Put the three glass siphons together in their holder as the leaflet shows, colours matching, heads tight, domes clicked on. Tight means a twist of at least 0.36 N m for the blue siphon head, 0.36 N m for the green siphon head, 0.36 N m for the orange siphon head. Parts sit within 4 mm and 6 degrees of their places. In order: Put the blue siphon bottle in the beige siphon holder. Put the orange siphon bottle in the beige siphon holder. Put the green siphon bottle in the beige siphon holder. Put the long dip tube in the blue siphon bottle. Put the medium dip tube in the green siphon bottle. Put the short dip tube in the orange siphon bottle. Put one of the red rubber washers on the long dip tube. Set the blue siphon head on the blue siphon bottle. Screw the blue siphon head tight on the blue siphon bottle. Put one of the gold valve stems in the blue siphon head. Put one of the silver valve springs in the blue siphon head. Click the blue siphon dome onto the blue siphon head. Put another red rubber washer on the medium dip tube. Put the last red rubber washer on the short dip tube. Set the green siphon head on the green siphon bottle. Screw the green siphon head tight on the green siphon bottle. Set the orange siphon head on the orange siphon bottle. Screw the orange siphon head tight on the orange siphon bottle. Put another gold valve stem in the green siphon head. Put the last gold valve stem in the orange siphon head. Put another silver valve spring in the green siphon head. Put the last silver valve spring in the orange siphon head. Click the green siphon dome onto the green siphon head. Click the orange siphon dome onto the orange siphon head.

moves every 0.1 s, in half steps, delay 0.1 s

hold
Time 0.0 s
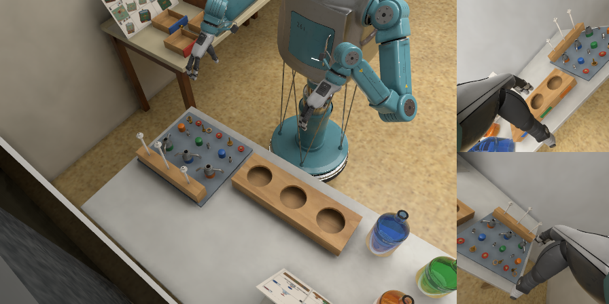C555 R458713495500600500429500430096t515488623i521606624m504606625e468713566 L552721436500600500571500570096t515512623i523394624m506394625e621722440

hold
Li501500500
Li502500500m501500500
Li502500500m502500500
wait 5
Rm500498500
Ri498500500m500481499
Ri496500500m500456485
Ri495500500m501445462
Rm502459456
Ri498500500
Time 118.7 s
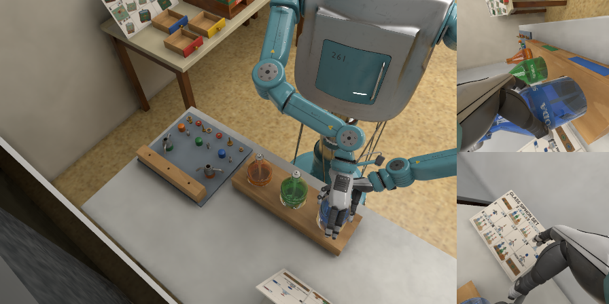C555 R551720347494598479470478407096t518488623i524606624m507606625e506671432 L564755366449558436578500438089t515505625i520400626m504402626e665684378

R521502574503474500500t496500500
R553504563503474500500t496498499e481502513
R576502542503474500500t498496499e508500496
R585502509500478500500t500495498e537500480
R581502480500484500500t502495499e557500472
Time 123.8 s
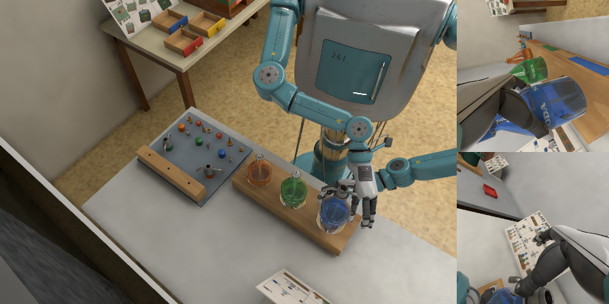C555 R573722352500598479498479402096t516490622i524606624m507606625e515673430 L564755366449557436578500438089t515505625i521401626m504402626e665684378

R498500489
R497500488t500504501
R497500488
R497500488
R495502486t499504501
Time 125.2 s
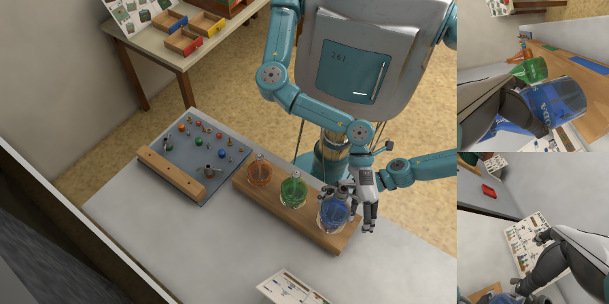C555 R573722349500598479498479402096t516490623i524606624m507606625e516673429 L564755366449557436578500438089t515505625i521401626m504402626e665684378

R507514527510506500500t500507502i500492501m500492500
R502518546514510501500t500504501i500489501m500488500
R485520555517512500500t500499500i500488500m500488500
R469522554517512497500i500489500m500488500
R456520544517512497500t500503500i500501500m500499500e461506516
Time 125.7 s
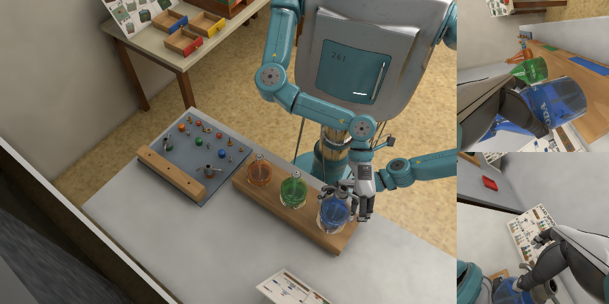C555 R572726360499599489490489401083t515495625i524592625m507593625e513676432 L564755366449557436578500438089t515505625i521401626m504402626e665684378

R455516529513510499500t500515501i500498501m500497500e466500513
R462512515510506500500t500503500i500496500m500496500
R479506505t500504499i500497499m500495500
R493502503t500504499i500499499m500496500
Rt500501500i500499500
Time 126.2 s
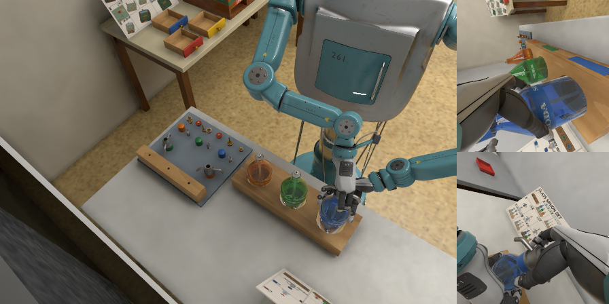C555 R563729365500600498484498401069t515503625i524588625m506587625e507676434 L564755366449557436578500438089t516505625i521401626m504402626e665684378

Rt500511500i500492500m500491499
Rt500503500i500494500m500495500
Rt500502499i500495500m500495500
Rt500502499i500495500m500495500
Rt500504500i500495500m500495500 Lt498480502i498511502
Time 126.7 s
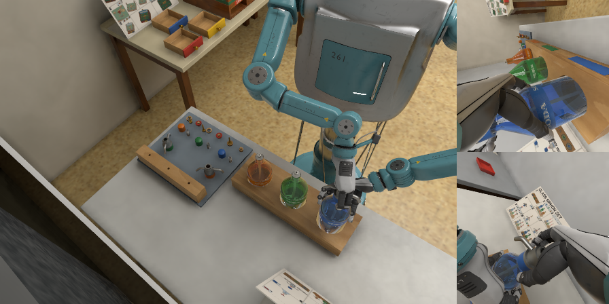C555 R563729365499600498484498401055t515510624i524580625m506578625e507676434 L564755366449557436578500438089t516505625i521401626m504402626e665684378

Rt500505500i500495500m500495500
Rt500505500i500495500m500495500
Rt500505500i500495500m500495500
Rt500505500i500495500m500495500
Rt500505500i500495500m500501500
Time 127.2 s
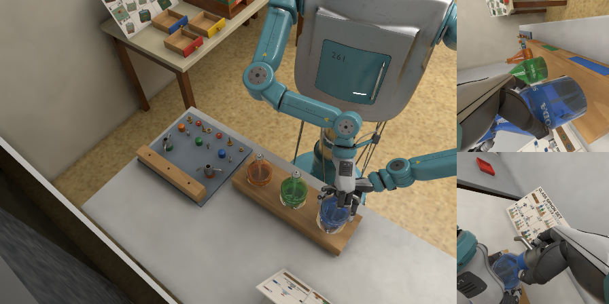C555 R563729365499600498484498401041t515516624i524573625m506572625e507676434 L564755366449557436578500438088t516505625i521401626m504402626e665684378

Rt500504500i500495500m500501500
Rt500501500i500499500m500499500
Rt501511498i499495499m500493498
Rt502522495i499490497m500488496
Rt502524494i499488497m499488496
Rt501519496i499490498m499491497
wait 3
R500500500500508500500
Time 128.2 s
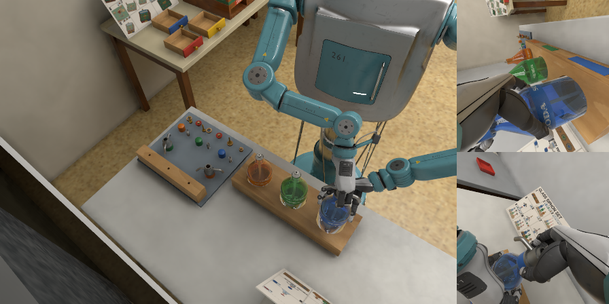C555 R563729365499600498484498401034t515521624i524569625m506570625e507676434 L564755366449557436578500438088t516505625i521401626m504402626e665684378

R500500500500516500500
R500500500500520500500
R498500499500522500500t503520495i498490497m500490497
R497500500500522500500t505523494i498489496m500489496
R497500500500522500500t506525493i498487496m500488496 Lt497480502
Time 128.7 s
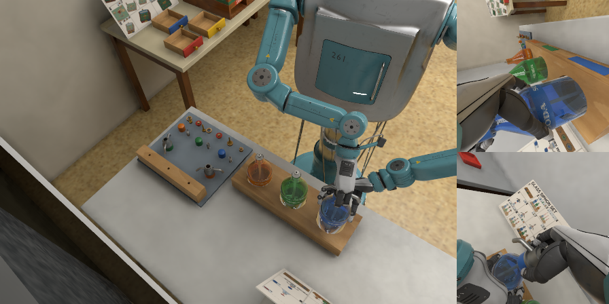C555 R563729365499600498468498405034t512521624i524569625m506570625e511678433 L564755366449557436578500437088t515505625i521401626m504402626e665684378

R497500500500522500500t507527492m500487495
R500500500500522500500
R500500500500520500500t508526493
R500500500500516500500
R499500502500512500500t510526492
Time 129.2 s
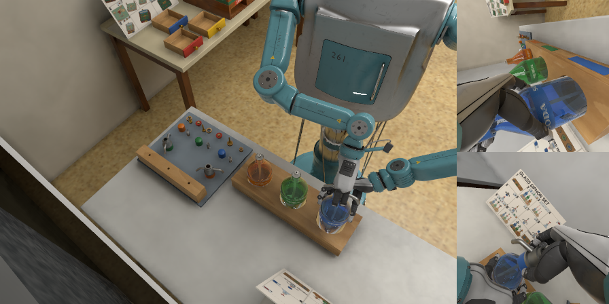C555 R563729365499600498453498412033t511522624i525569625m507570625e516679432 L564755366449557436578500437088t515505625i521401626m504402626e665684378

R499500502500508500500
R500500500500506500500t511526492i496487496
R500500500500506500500
R500500500500508500500t512526492 Lt499480503
R500500500500508500500e506492495
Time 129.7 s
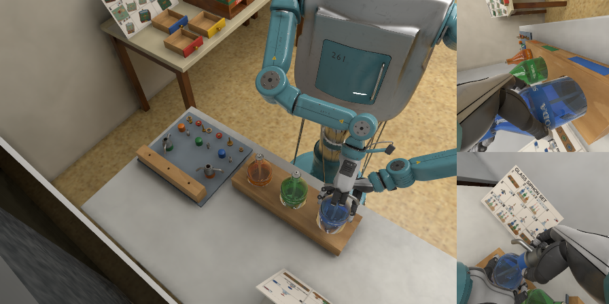C555 R563729365499600498449498414033t511521624i524569625m507570625e517679432 L564755366449557436578500437089t514505625i521401626m504402626e665684378

R499500502500508500500t513527492e506492495
Re507498497
R499500502502506501500 L498500499
R500500500500508500500t514527492i497486496
R500500500500508500500
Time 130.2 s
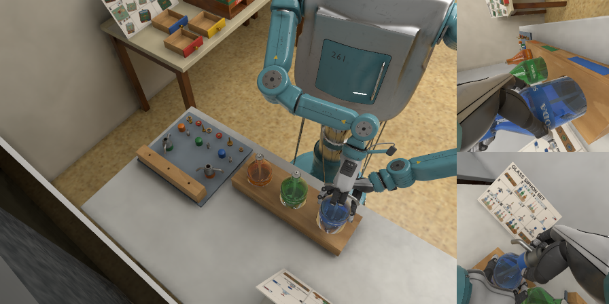C555 R563729365499600498445498417033t512521624i524569625m507569624e518678431 L564755366449557436578500437090t515506625i521400626m504402626e665684378

R500498500500508500500
R500498500500508500500
R501498498500508500500
R501498498500508500500
Rt514528492m499488496 Lt500480503
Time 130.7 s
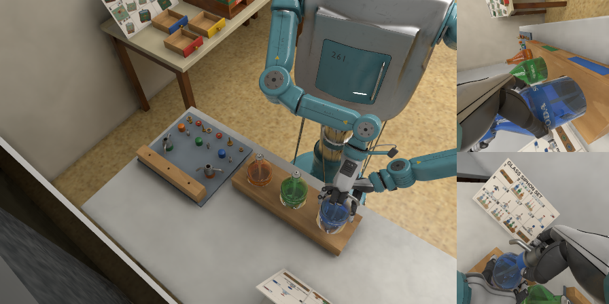C555 R563729365498600499441498419033t512521624i524569625m507569624e520679431 L564755366448557436578500437090t515506625i521400626m504402626e666684379

R501498498500506500500
R501498498500508500500
R501500498498512499500
R501500498498516499500
R501498498500518500500
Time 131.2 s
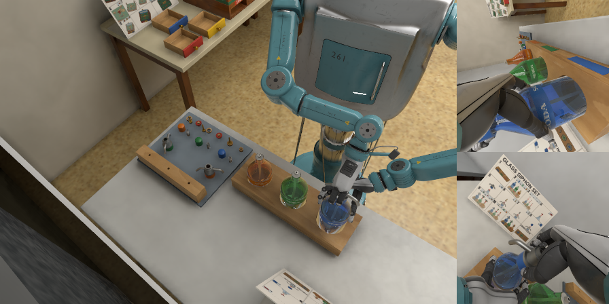C555 R563729365499600499436498423033t512521624i524569625m506569624e521679431 L564755366448557436578500437090t515506625i521400626m504402626e666684378

R503498500500516500500t515528491
R503500500500514500500
R501500498498510499500
R500500500500496500500 L500500500500500500500
Rt517528491
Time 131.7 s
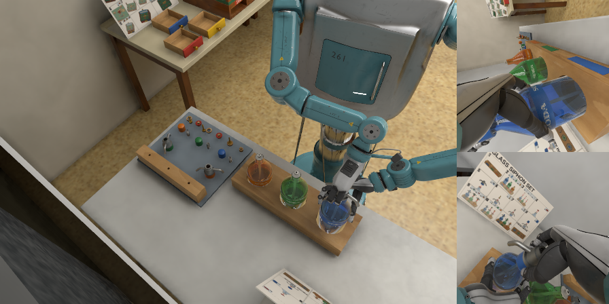C555 R563729365498600499432498427033t513521624i524569625m506569625e523679431 L564755366448557437577500436090t515506625i521400626m504402626e666684379

hold
hold
hold
R501500498500510500500
R500500500500516500500
R500500500500518500500
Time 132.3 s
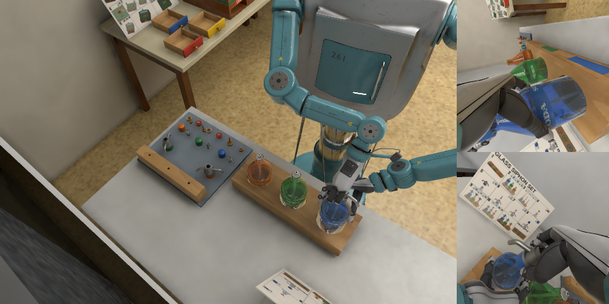C555 R562729366498600499429498429033t515521624i524570625m506568624e524679430 L564755366448557437577500436090t515506625i521400626m504402626e666684379

R503500500500516500500
R504500498498512499500i497484496m500491497
hold
hold
R501500498500510500500
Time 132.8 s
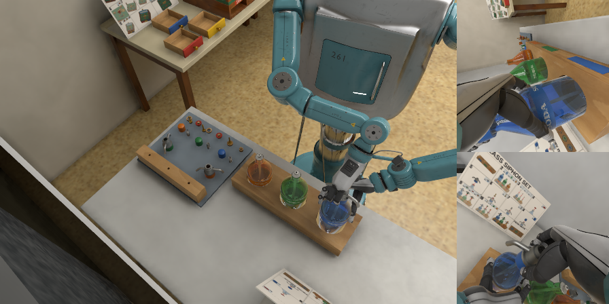C555 R563729366498600499426498433033t515522624i524571625m506567624e526679430 L564755366448557437577500436089t515506625i521401626m504402626e666684379

R501500498500514500500e513488492
R501500498500516500500
R501500498500514500500e516486492
R501500498500512500500i497482495
hold
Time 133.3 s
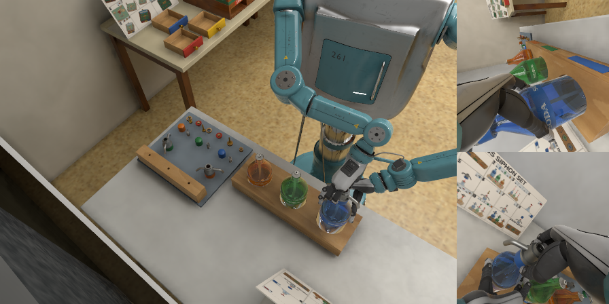C555 R562729366498600500420498440031t517523624i523571625m506565624e528677429 L564755366448557437577500436090t516506625i520401626m504402626e666684379

hold
R500500500500500500500t512526492m500494498
hold
hold
hold
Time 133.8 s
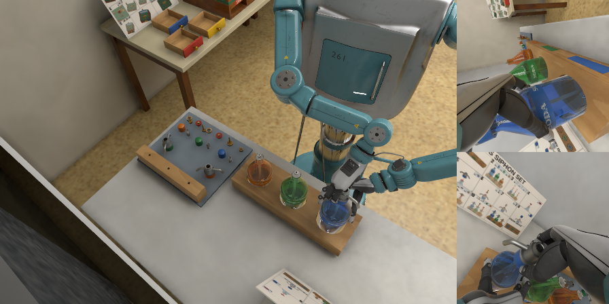C555 R562729366497600500420498440030t518523624i524571625m506565624e527677429 L564755366448557437577500436090t516506625i520401626m504402626e666684379

Rt509521494i498484495m499496498
Rt504509498i499493498m500498499 Lt498479503i500511503
Rt500499500i500501500m500501500
Ri500501500
Rt501499500i500502500m500502500
Rt502499500i500502500m500502500
Rt502497500i500504500m500505500
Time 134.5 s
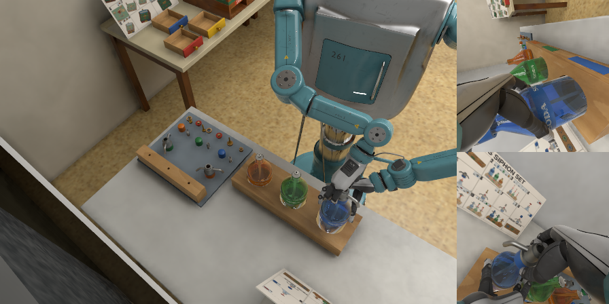C555 R562729366498600500420498440037t516519624i524574625m506568624e528677429 L564755366448557437577500437091t516506625i521399626m504402626e666684379

Rt501491500i500509500m501515501 Lt497479503m501511501
Rt500484500i500514500m501520501
Rt499489500i500510500
Rt499495500m500507500
Rt499500500
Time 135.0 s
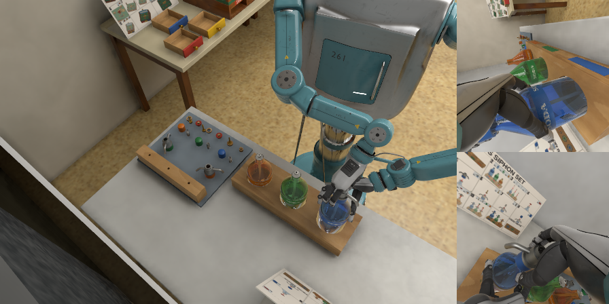C555 R562729366498600500420498440067t516506624i524587625m507587625e528677429 L564755367448557437577500437091t515506625i521399626m504402627e666684379

hold
hold
R502500497500494500500
R504502495498488499500
R502502497498478499500
R503500500500470497500
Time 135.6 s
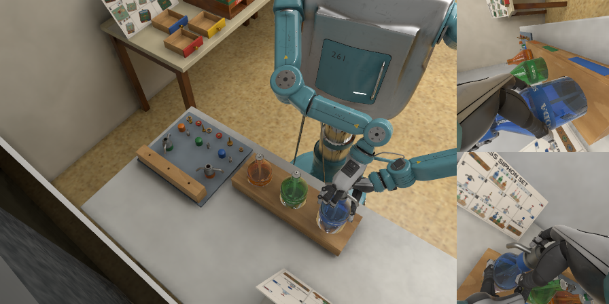C555 R563729365498600499425498434066t515506624i524587625m507588625e526677429 L564755366448557437577500437091t515506625i521399626m504402627e666684379

R501498498501464498500
R501500498500462500500
R501500498498460499500 Lt499479503m500512500
R501500498498460499500
R501500498500464500500e464488506
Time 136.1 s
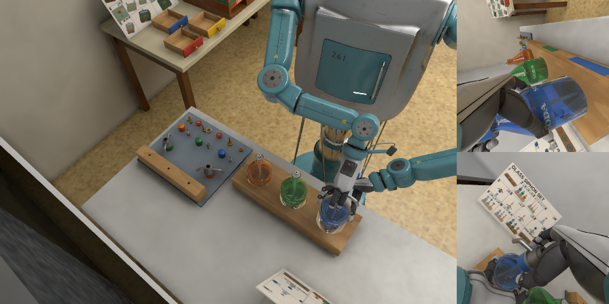C555 R563729365499600498452498412066t515506624i524587625m507588625e516677431 L564755367448557437577500437090t515506625i521399626m504402627e666684379

R503500500501466498500
R501500498501474498500
R498500499500484500500
R500500500500492500500
hold
